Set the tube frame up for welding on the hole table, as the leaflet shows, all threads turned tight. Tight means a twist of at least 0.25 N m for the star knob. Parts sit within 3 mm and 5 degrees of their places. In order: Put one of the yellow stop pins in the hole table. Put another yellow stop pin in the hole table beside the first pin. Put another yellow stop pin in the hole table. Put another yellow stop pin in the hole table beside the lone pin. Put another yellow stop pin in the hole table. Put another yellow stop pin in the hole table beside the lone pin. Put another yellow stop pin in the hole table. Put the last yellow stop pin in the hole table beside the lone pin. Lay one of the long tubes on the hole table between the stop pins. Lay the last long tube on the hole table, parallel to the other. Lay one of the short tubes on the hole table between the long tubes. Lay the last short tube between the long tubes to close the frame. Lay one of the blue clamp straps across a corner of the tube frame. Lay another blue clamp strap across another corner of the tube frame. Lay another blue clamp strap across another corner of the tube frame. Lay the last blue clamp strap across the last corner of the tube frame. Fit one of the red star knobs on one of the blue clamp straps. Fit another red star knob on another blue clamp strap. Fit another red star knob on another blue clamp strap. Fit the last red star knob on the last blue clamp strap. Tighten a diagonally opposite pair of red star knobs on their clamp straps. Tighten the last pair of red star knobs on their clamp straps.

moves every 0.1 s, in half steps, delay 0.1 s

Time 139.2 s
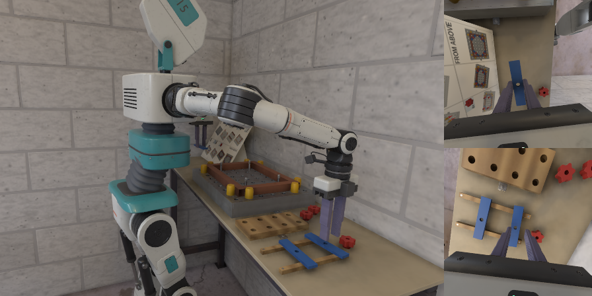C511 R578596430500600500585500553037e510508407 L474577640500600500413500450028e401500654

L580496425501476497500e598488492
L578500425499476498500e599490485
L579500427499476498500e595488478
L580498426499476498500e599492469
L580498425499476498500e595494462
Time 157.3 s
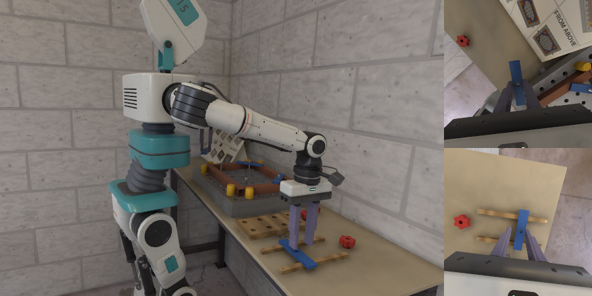C511 R555597419500600500408500461038e486508399 L483575603499600500599501487028e424494651

L552498403499520498500
L552500403499520498500e599494448
L552498408499520498500e591494441
L548500412499518498500e581500440
L536508432497514499500e558506452
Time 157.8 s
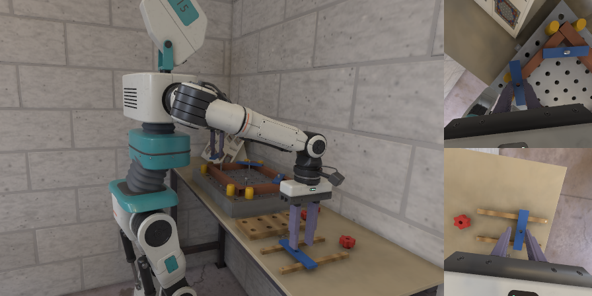C511 R555597419500600500408500461038e486507399 L496575579499600500595501470028e453492638

L524514457499510498500
L513510482
L503502496
hold
hold
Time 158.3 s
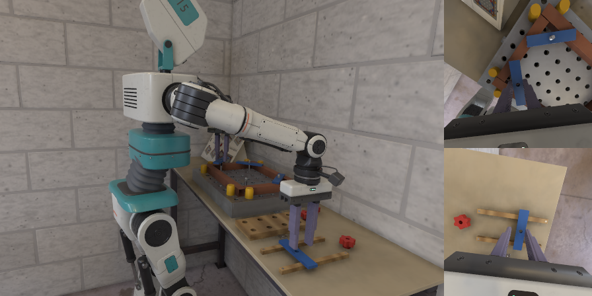C511 R555597419500600500408500461038e486507399 L502578568500600500593500463028e463494630

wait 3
L500500500
L500502500
L501504502500502500500
L501506502
L500508500
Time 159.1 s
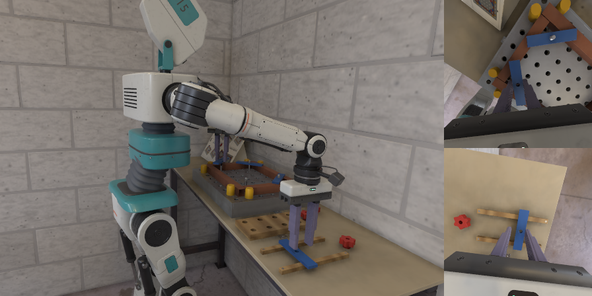C511 R555597419500600500408500461038e486507399 L502578568500600500593500462028e463494630

L500508500
L500508500
L500508500
L499508498
L499508498
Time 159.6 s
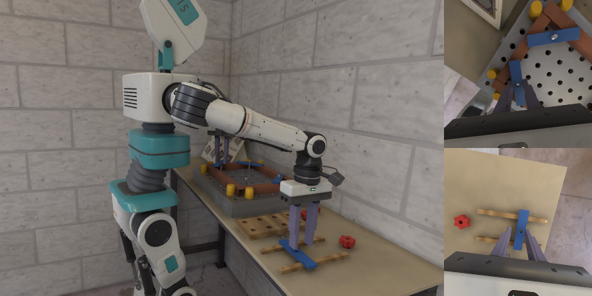C511 R555597419500600500408500461038e486507399 L502581568500600500592500462028e463496630

L500510500
L500510500
L500508500
L500508500
L500506500
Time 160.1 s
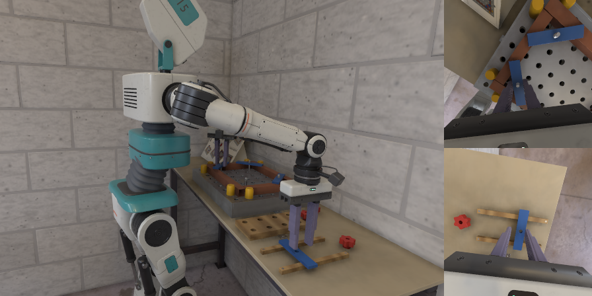C511 R555597419500600500408500461038e486507399 L502584568500600500592500462028e464497630

hold
hold
L500498500
hold
hold
hold
L500500500500500500510
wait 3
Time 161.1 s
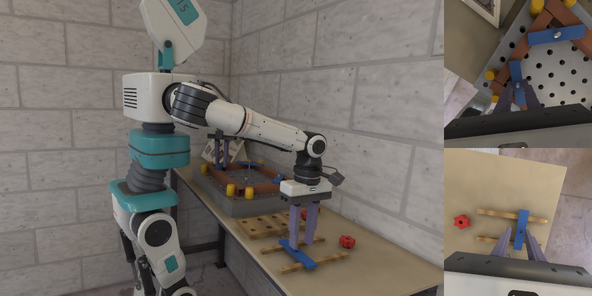C511 R555597419500600500408500461038e486507399 L502584568500600500592500462028e464497630

hold
hold
R497504499 L500492500
R488514500501502502500 L498468501
R484524500 L491452512500500500514
R491526500500502500500 L472452536
